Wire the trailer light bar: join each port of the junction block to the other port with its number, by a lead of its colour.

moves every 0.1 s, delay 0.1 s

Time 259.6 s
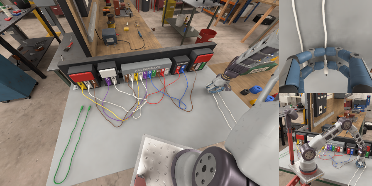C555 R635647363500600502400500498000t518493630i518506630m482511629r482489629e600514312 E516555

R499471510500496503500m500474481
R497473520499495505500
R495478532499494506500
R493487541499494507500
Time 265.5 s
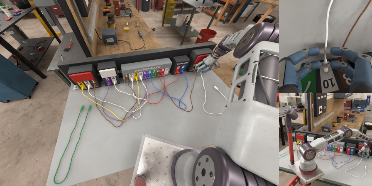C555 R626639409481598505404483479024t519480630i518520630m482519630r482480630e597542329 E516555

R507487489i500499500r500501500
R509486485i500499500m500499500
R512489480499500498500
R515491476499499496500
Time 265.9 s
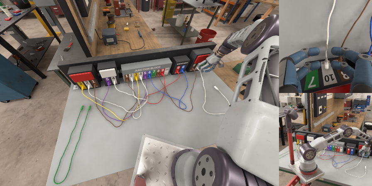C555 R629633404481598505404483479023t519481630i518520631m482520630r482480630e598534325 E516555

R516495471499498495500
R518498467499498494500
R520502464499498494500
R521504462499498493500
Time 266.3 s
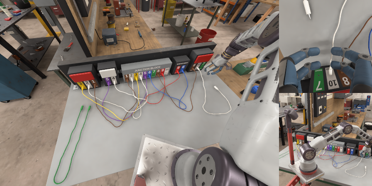C555 R635632394487599504403489478023t519481630i518520631m482519630r482481630e599527321 E516555

R521506463499498493500
R518505466499498494500
R515505472499498495500
R512503479499499496500
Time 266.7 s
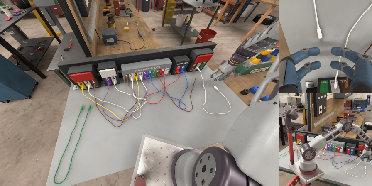C555 R645634378497600503403498475023t519481630i518520631m482519630r482481630e602518313 E516555

R506502489
hold
R500500500
hold
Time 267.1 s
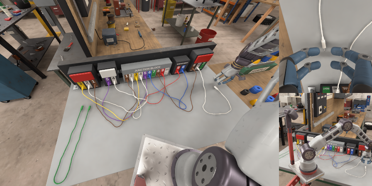C555 R647635374500600502403500474023t519481630i518520631m482519630r482481630e602517312 E516555

hold
R503505493500498500500
R506511486500496500500
R509515482500496500500
R508515483500496500500
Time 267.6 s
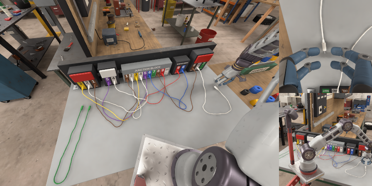C555 R649638370500600502404500471023t519481630i518520631m482519630r482481630e604517311 E516555

R507517485500496500500
R505518489500496500500
R503517495500497500500
R501515497500498500500
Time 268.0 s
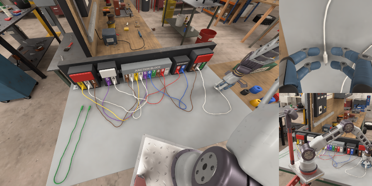C555 R652645365500600502406500466023t519481630i518520631m482519630r482481630e608520310 E516555

R500513499
R500512499
R500509500
R500506500
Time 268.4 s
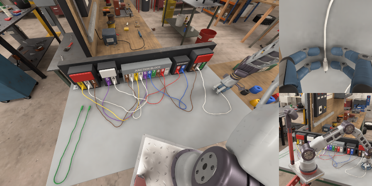C555 R652650364499600502406500465023t519481630i518520631m482519630r482481630e609523311 E516555

R500503501
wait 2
Ri500500501
hold
Rt500502500i500497500m500497500r500503500
Rt500504500i500496500m500495500r500505500
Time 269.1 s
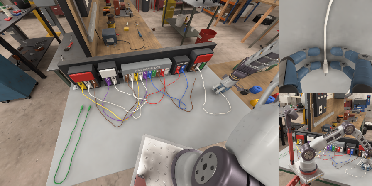C555 R652651365500600502406500465021t519481630i518519630m482518630r482481630e609523312 E516555

Ri500496500
Rt500503501i500496501m500495500r500505500
Rt500503501i500496501m500495500r500505500
Ri500496500m500495500r500505500
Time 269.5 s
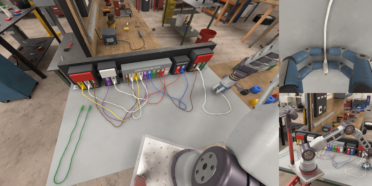C555 R652651365500600502406500465013t519485630i518514630m482513630r482486630e609523312 E516555

Rt500503500i500495500m500501500r500499500
Rt500503500i500495500m500501500r500499500
R500502499t500504500i500495500
Ri500495501
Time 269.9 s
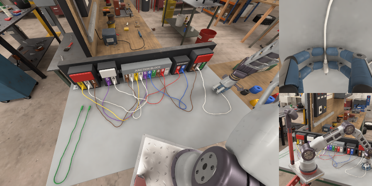C555 R652651365500600502406500465002t519490630i518508630m482513631r482486631e609523312 E516555

Rt500504501i500496501
Ri500495500
Rt500504500i500495500
Rt500503497i500494496m500495497r500505497
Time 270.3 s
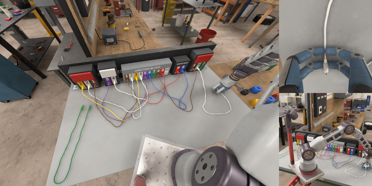C555 R652650365500600502406500465000t519492631i518507632m482513631r482486631e609523312 E516555

Rt500510492i500483488m500483490r500517490
Rt500517487i500475479m500475482r500525482
R499498500t500518486i500473477m500474480r500527480
R497492499r500526481
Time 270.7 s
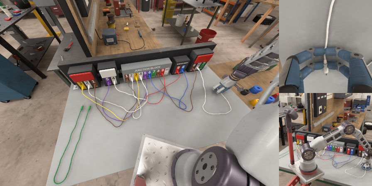C555 R652651365500600502406500465000t519493629i518505630m482510629r482489629e609523312 E516555

R494484499
R491478498500500501500
R487472499499501502500
R483468499499501503500
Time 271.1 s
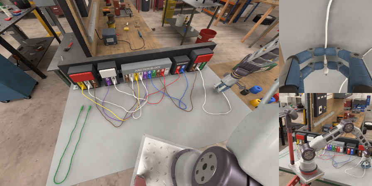C555 R649644364499600502406500465000t519493629i518505630m482510629r482489629e607519310 E516555

R474467500499502504500
R465468501499502505500
R455473504498502505500
R449481506498502506500
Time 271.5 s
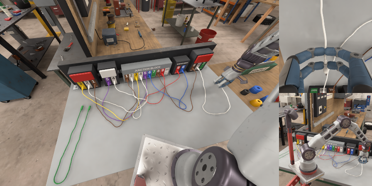C555 R637631364493600501406494468000t519493629i518505630m482510629r482489629e600509307 E516555

R444490508498503506500
R443496508498503506500
R441499509498503506500
R442500509499502506500
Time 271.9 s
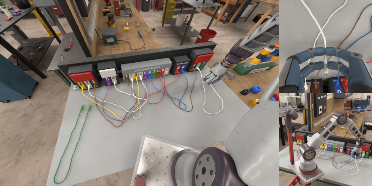C555 R614627367486599498405486471000t519493629i518505630m482510629r482489629e589502308 E516555

R442500509499503506500
R442500509498503506500
R442501509498503506500
R442502510499502506500
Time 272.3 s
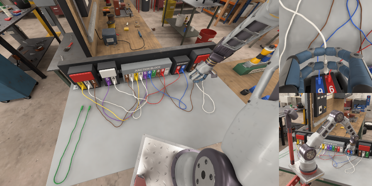C555 R587627371477597497406477476000t519493629i518505630m482510629r482489629e577500312 E516555

R444506509499502506500
R446512509499503506500
R454519508499503506500
R464524507499502505500
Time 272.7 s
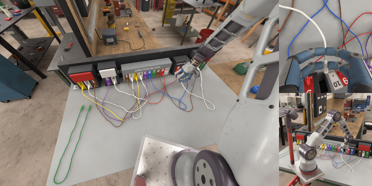C555 R567631374471595496407470479000t519493629i518505630m482510629r482489629e570501315 E516555

R475525505499501504500
R484522504
R492516502500501501500
R497508501
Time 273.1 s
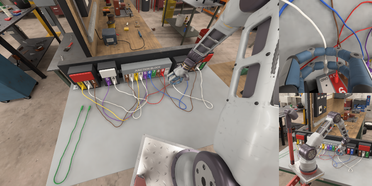C555 R557641376466594495408466481000t519493629i518505630m482510629r482489629e566508322 E516555

hold
hold
hold
R498500510
R497500520499500500500
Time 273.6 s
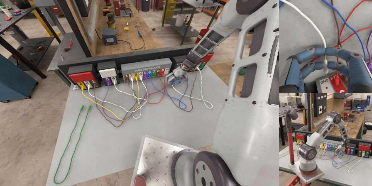C555 R557641376466594495408466481000t519493629i518505629m482510629r482489629e566509323 E516555

R495500525
R495500525499500500500
R496500521
R497501516
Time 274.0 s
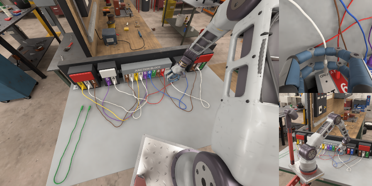C555 R555641386466594494408466482000t519493629i518505629m482510629r482489629e565514327 E516555

R498500511
R498500507
R499500505
R499500505
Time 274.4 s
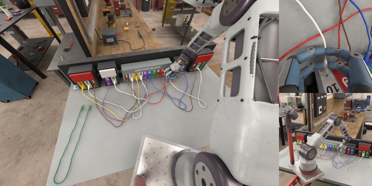C555 R554641390466594494408466482000t519493629i518505629m482510629r482489629e564516329 E516555

R499500505
R499499505m500474481
R499500505
hold
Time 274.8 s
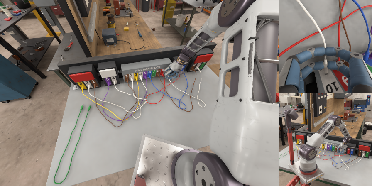C555 R554641392466594494408466482000t519493629i518505629m482510629r482489629e564517329 E516555

hold
hold
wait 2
R500499503
R499499506
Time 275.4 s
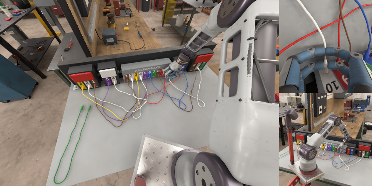C555 R554641392466594494408466482000t519493629i518505629m482510629r482489629e564517329 E516555

R499499508
R499499509
R499499509
R499499508
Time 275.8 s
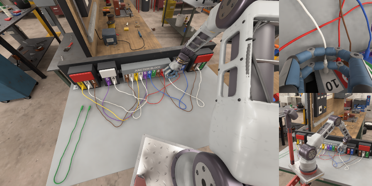C555 R553641394466594494408465482000t519493629i518505629m482510629r482489629e564518330 E516555

hold
R499499507
hold
hold
R500499504
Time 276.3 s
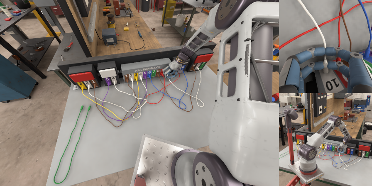C555 R553641394466594494408465482000t519493629i518505629m482510629r482489629e564518330 E516555

R500499501
R501499499
R501499498
hold
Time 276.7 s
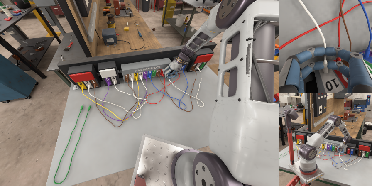C555 R554641393466594494408466482000t519493629i518505629m482510629r482489629e564518330 E516555

R500500499
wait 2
Rt499514490i500477483m500478485r500522485
R500500500t499498499i500496496m500494497r500506497
Rt500479505i500521505m500517505r500484505
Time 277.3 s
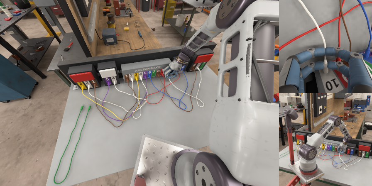C555 R553641393466594494408466482000t518493629i518505630m482510629r482489629e564518330 E516555

R501499500t500472506i500531506m500525506r500475506
R502496499t500474506i500532506m500528506r500473506
R503492498t500488502i500517502m500515502r500485502
R503488497t500497500i500506500r500496500
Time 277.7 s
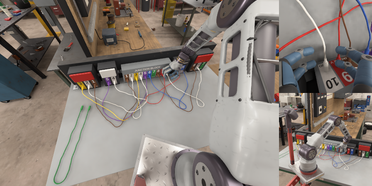C555 R554640393466594494408466482053t518465636i518534636m482534636r482465636e564517329 E516555

R502486496m500500499
R498484493i500499500m500499500r500501500
R492484489
R484484486500501499500
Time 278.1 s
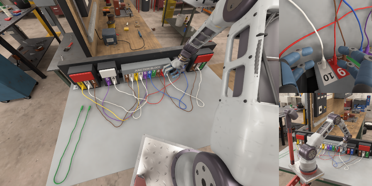C555 R553633390466594494408466482055t518464636i518536636m482536635r482464635e563511325 E516555

R477487485500501498500
R471491484500501497500
R467494483500501497500
R462496481500502497500
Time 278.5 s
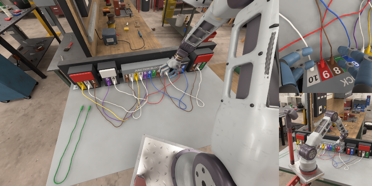C555 R543629383469595495406469483055t518464635i518535636m482536635r482464635e556503320 E516555

R459497480500502498500
R455498480500502497500
R452498479500502497500
R448498478500502496500
